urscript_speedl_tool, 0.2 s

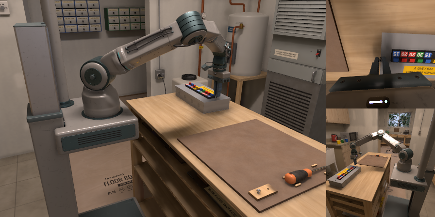R 274 418 1225, 0 100 0, -52 0 85, 9. Base. Camera 521, 0 38 93, 100 0 0

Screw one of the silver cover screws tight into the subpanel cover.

speedl(in_tool([-0.024, 0.052, 0.034, 0.01, 0.00, -0.33]), a=5)
rq_move(254)
set_base([0.000, 0.000, 0.00])
